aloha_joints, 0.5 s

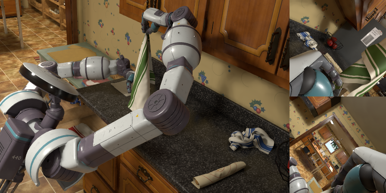R joints -2 139 73 85 2 56 107, 630 -3 1494, 23 64 -73, -30 76 57, 0, tips 19 51 153, 30 63 155, 6 63 153. L joints -57 123 98 94 164 -65 4, 670 121 1114, -73 -65 -24, -67 75 1, 27, tips 21 -35 153, 30 -82 155, 6 -82 155. Torso joints 302. Base. Camera -305 -1171 1957, 55 68 -47, 79 -60 6
[-0.999, 2.152, 1.710, 1.645, 2.857, -1.137, 0.073, 0.23, 0.021, -0.035, 0.153, 0.030, -0.082, 0.155, 0.006, -0.082, 0.155, -0.034, 2.429, 1.282, 1.479, 0.037, 0.984, 1.875, 0.00, 0.019, 0.051, 0.153, 0.030, 0.063, 0.155, 0.006, 0.063, 0.153, 0.302, 0.000, 0.000, 0.000]

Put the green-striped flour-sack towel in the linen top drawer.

[-1.034, 2.261, 1.761, 1.578, 2.853, -1.261, 0.069, 0.23, 0.022, -0.034, 0.153, 0.030, -0.082, 0.155, 0.006, -0.082, 0.154, -0.035, 2.429, 1.283, 1.479, 0.037, 0.984, 1.874, 0.00, 0.026, 0.084, 0.138, 0.028, 0.040, 0.144, 0.007, 0.054, 0.149, 0.302, 0.000, 0.000, 0.000]
